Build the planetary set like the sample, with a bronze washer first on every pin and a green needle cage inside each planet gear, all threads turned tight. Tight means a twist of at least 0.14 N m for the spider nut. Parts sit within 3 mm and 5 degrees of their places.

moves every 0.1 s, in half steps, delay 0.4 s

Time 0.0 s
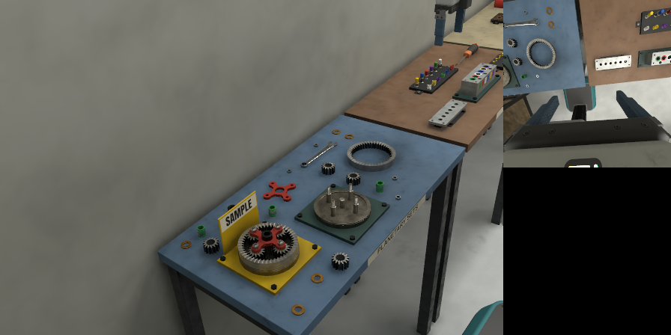C533 R624622585500600501568500573110e665535506

hold
B500500502
B500500507
B500500515
B500500525
R499500498 B500500535
B500501545
B501501555
B501501564
R497500499 B500501572
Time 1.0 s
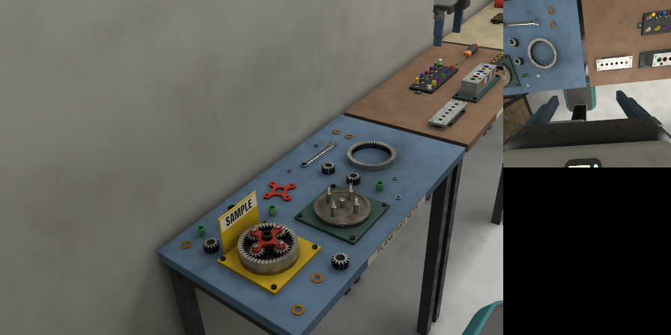C533 R621622583500600501566500575110e664535505

R497500499 B500502580
B500503587
B501504593
B500504600
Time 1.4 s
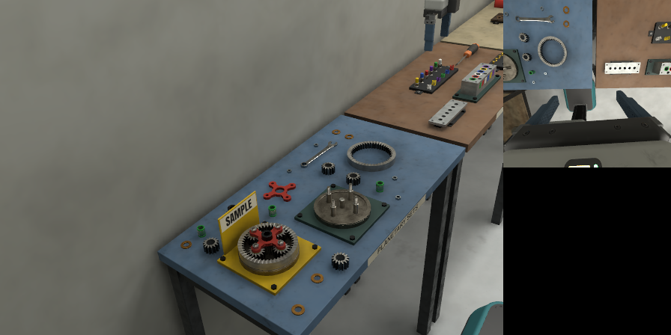C533 R612622577500600501559500581110e662535504

R500500500 B500505608
B501507613
B501507614
R500500500500498500500 B499506616
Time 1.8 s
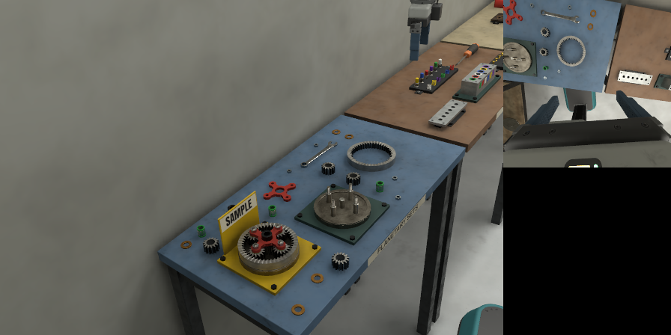C533 R596622564500600501545500589110e658535500

B501509617
B502512615
B500509616
B501511620
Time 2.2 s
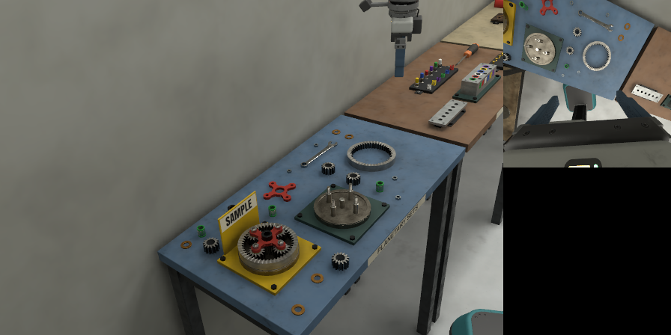C533 R578622541500600501523499597110e654535494

B504516611
B501512602
B500510603
B503516594
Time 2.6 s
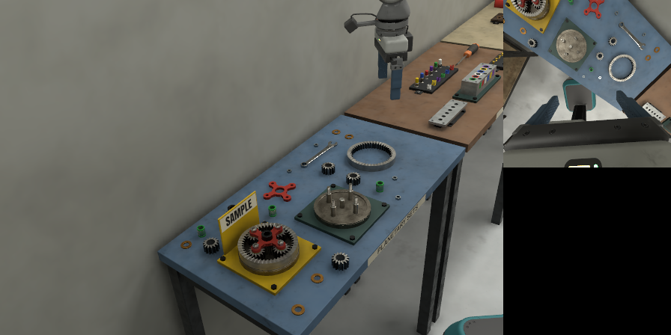C533 R566622513500600500496500600110e651535487

B502516583
R498502499 B499511580
B501515579
B501519568
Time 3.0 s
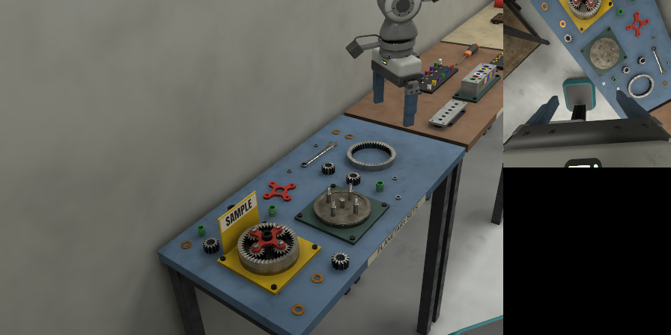C533 R561621481499600499468500595110e649535476

B498515563
B498516564
R501498504 B498520555
R500504486 B496519550
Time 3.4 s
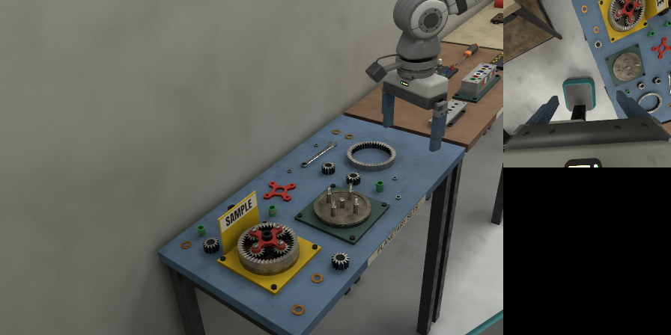C533 R563621452499600499448500585110e650535468

R498500508500502500500 B496518548
B497521541
B497521532
B496520525
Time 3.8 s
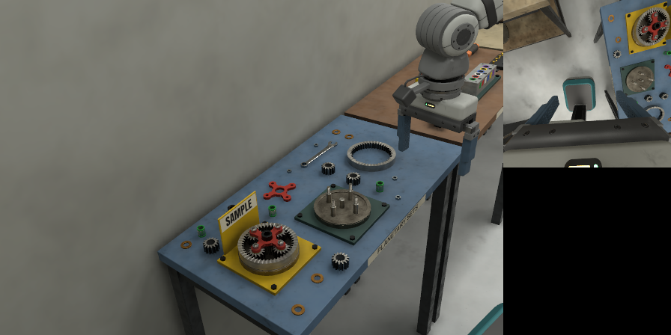C533 R566622432499600500436499577110e650535463

hold
B499522510
B506522507
R499500503 B516522502
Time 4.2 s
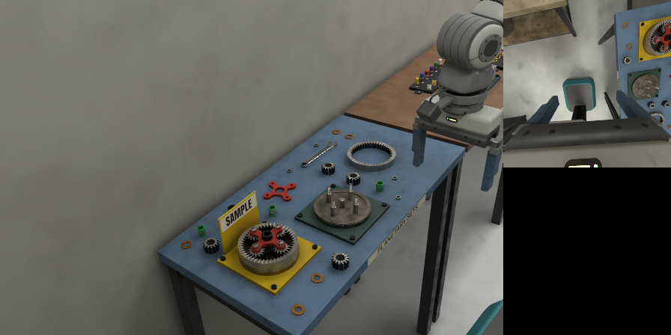C533 R570622422499600500430499571110e651535460

B527521493
B534520485
B540519483
R498500501 B544518483
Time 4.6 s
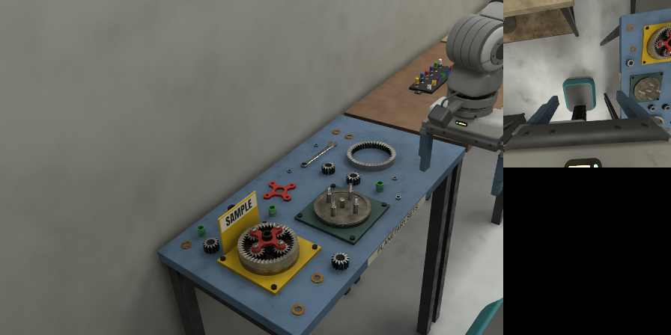C533 R572622418499600500427499568110e651535459

B547517483
B549517483
B550516482
B548515482
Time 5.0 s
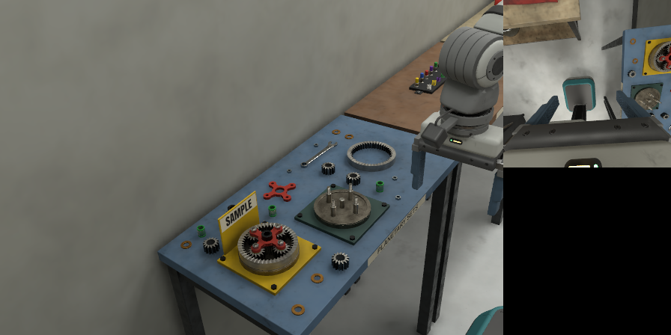C533 R564622405499600500426499567110e643535448

B544515482
B539515482
B533514482
B525514482
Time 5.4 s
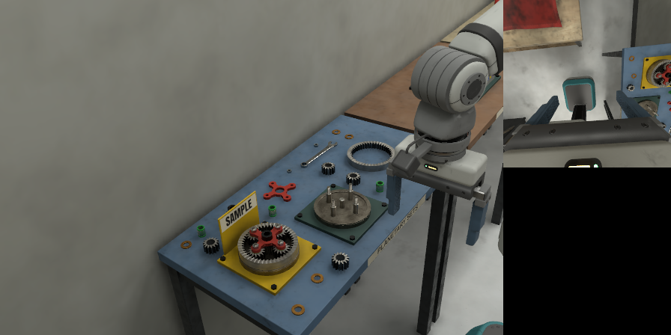C533 R551622390499600500425500567110e629535433

B516514482
hold
B502514478
B501513476
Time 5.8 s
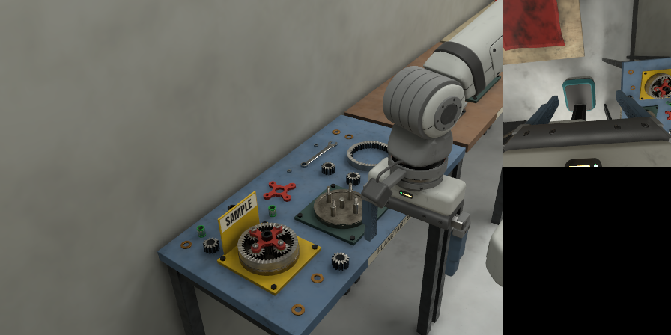C533 R539622377499600500425499567110e618535420

B501513471
B502513461
B502513451
R498500501 B503512441
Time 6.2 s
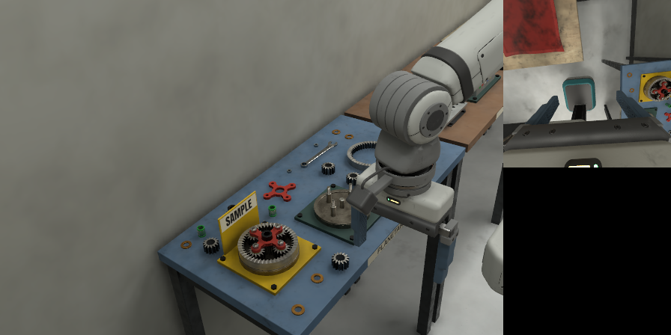C533 R536622377499600500427499568110e615535418

B504512430
R499500503 B505511421
B505511410
B505510400
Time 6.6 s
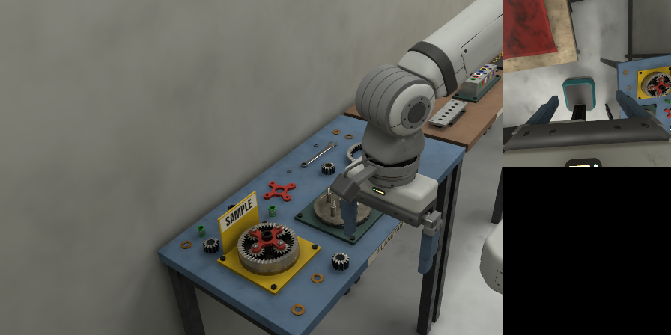C533 R531622384499600500432499573110e613535419

R501500502500502500500 B506509392
B506508386
R499500501 B507507377
B506507373
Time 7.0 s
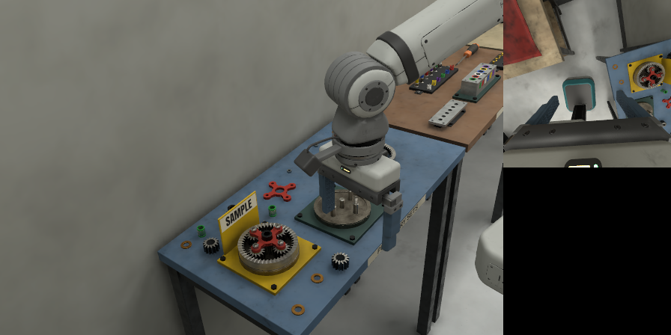C533 R524622397499600500441499581110e610535422

B507504373
B507502371
R498502503 B506502367
B506501367
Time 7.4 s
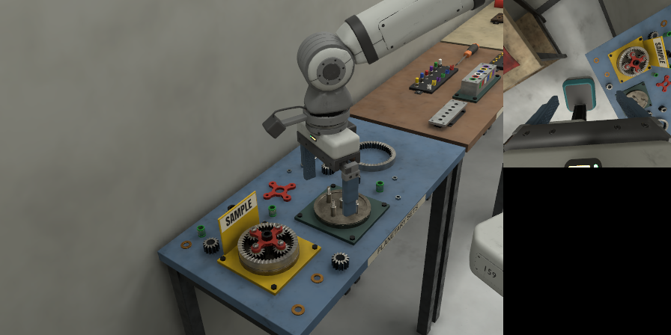C533 R517622421499600500460500592110e606535427

B508497375
B509495380
B506498384
R506494491 B507495392
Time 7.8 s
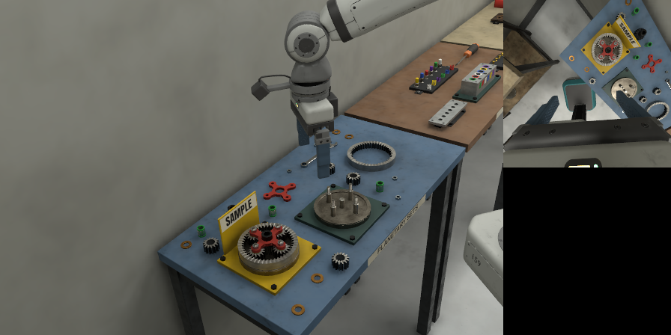C533 R515622450500600500485500599110e603535434

B509490406
R493506509 B506492412
B504493417
B506488432
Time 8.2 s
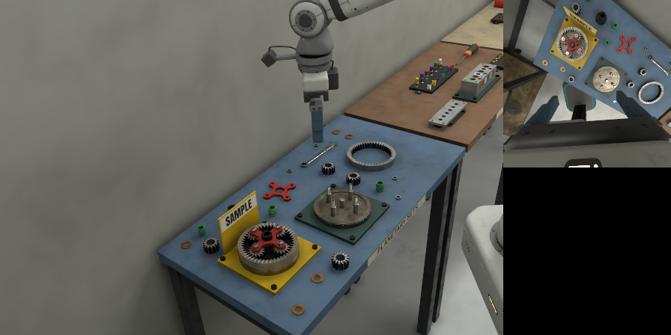C533 R522622480500600501511500599110e602535441

B505488441
R496504502 B501490451
B500488462
R500500500500498500500 B500486473
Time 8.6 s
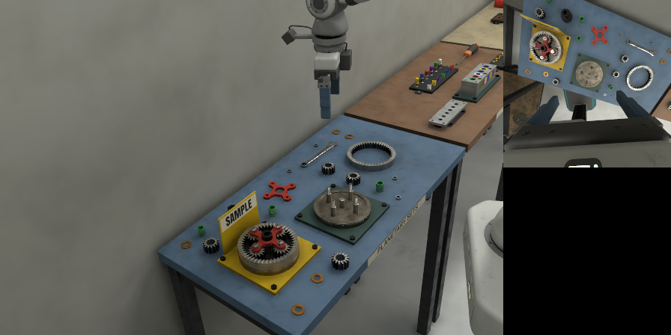C533 R533621504499600501534499594110e602535450

B498486480
R499498496
R499496494
hold
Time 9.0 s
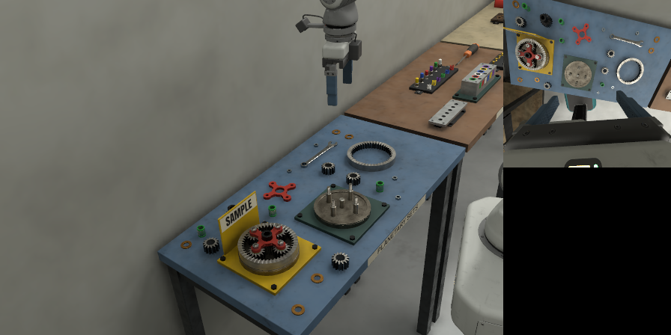C533 R538622514500600501543499590110e601535452

hold
hold
hold
hold
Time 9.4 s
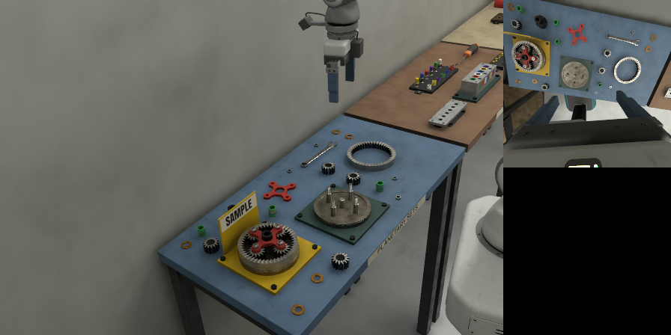C533 R540622518500600501545500589110e601535453

hold
R495516483500498500500 B500500500
R488536464500496500500
R476562441498492498500
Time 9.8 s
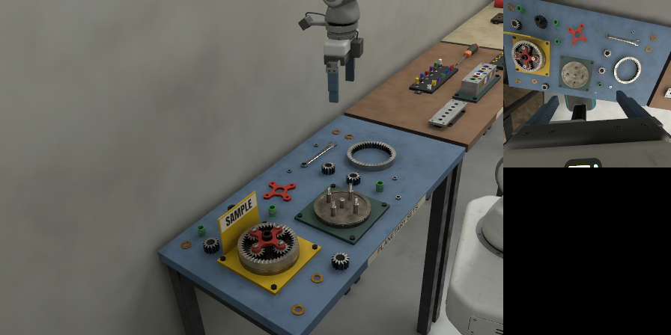C533 R539622518500600501545500589110e601535453

R473576421498490500460
R471584412500488500460
R467588412500488500460
R467590412500488500460
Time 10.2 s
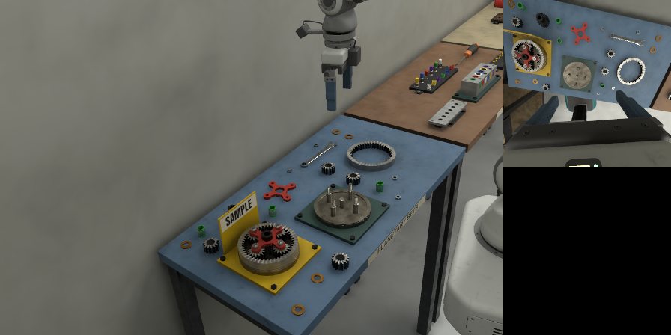C533 R536629511500600500542500591110e600535452

R469588412500488500460
R469588410500488500460
R467590410498488502464
R467590412498490502500
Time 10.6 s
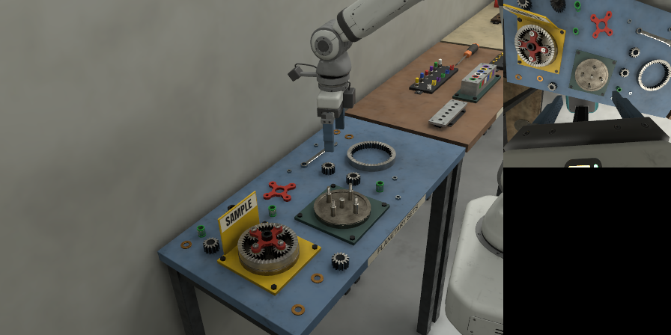C533 R530647493501600500534500594085e595536451

R467588412498490500500
R467588410500488500500
R467588412500488500500
R469586414498488502500
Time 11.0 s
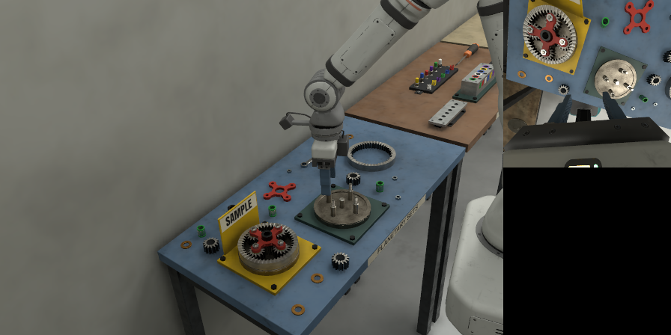C533 R524664476500600500527500596054e587538451

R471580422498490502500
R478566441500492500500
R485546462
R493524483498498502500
